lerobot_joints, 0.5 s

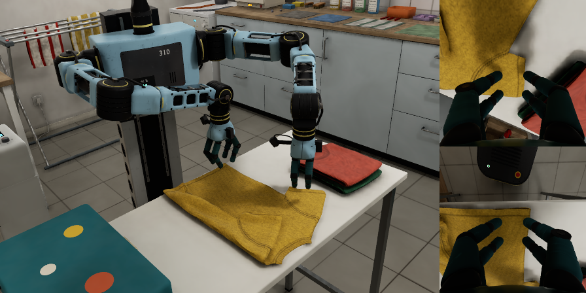R joints 87 -7 -101 93 87 -79 -5, 315 125 49, -1 0 -100, -26 97 0, 33, tips 19 -25 131, 19 24 131, -19 24 131, -19 -25 131. L joints 92 44 -105 80 94 -76 -6, 547 261 57, 0 0 -100, -75 66 -1, 32, tips 19 24 131, 19 -24 131, -19 -24 131, -19 24 131. Torso joints 660. Base. Camera 1337 -338 688, -81 36 -47, 44 90 -6
{"right_j1.pos": 87.0, "right_j2.pos": -7.0, "right_j3.pos": -101.1, "right_j4.pos": 92.5, "right_j5.pos": 86.6, "right_j6.pos": -79.5, "right_j7.pos": -4.7, "right_grip.pos": 29, "right_thumb_x.pos": 18.6, "right_thumb_y.pos": -24.5, "right_thumb_z.pos": 131.0, "right_index_x.pos": 18.6, "right_index_y.pos": 24.2, "right_index_z.pos": 130.7, "right_middle_x.pos": -18.6, "right_middle_y.pos": 24.4, "right_middle_z.pos": 131.0, "right_ring_x.pos": -18.6, "right_ring_y.pos": -24.5, "right_ring_z.pos": 130.9, "left_j1.pos": 91.7, "left_j2.pos": 44.3, "left_j3.pos": -104.9, "left_j4.pos": 80.2, "left_j5.pos": 93.5, "left_j6.pos": -76.2, "left_j7.pos": -5.7, "left_grip.pos": 29, "left_thumb_x.pos": 19.0, "left_thumb_y.pos": 24.4, "left_thumb_z.pos": 131.4, "left_index_x.pos": 18.6, "left_index_y.pos": -24.1, "left_index_z.pos": 131.4, "left_middle_x.pos": -18.6, "left_middle_y.pos": -24.3, "left_middle_z.pos": 131.2, "left_ring_x.pos": -18.6, "left_ring_y.pos": 24.4, "left_ring_z.pos": 131.0, "t1.pos": 660.0, "forward.pos": 0.0, "left.pos": 0.0, "turn_left.pos": 0.0}

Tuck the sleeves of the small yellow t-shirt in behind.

{"right_j1.pos": 85.5, "right_j2.pos": -12.2, "right_j3.pos": -101.4, "right_j4.pos": 87.2, "right_j5.pos": 85.8, "right_j6.pos": -79.2, "right_j7.pos": -4.6, "right_grip.pos": 30, "right_thumb_x.pos": 18.6, "right_thumb_y.pos": -24.8, "right_thumb_z.pos": 130.6, "right_index_x.pos": 18.6, "right_index_y.pos": 24.6, "right_index_z.pos": 130.7, "right_middle_x.pos": -18.6, "right_middle_y.pos": 24.6, "right_middle_z.pos": 131.0, "right_ring_x.pos": -18.6, "right_ring_y.pos": -24.4, "right_ring_z.pos": 130.9, "left_j1.pos": 90.4, "left_j2.pos": 46.4, "left_j3.pos": -105.0, "left_j4.pos": 78.7, "left_j5.pos": 93.0, "left_j6.pos": -75.7, "left_j7.pos": -8.5, "left_grip.pos": 29, "left_thumb_x.pos": 18.9, "left_thumb_y.pos": 24.6, "left_thumb_z.pos": 131.5, "left_index_x.pos": 18.6, "left_index_y.pos": -24.5, "left_index_z.pos": 131.4, "left_middle_x.pos": -18.6, "left_middle_y.pos": -24.7, "left_middle_z.pos": 131.4, "left_ring_x.pos": -18.6, "left_ring_y.pos": 24.6, "left_ring_z.pos": 131.6, "t1.pos": 660.2, "forward.pos": 0.0, "left.pos": 0.0, "turn_left.pos": 0.0}
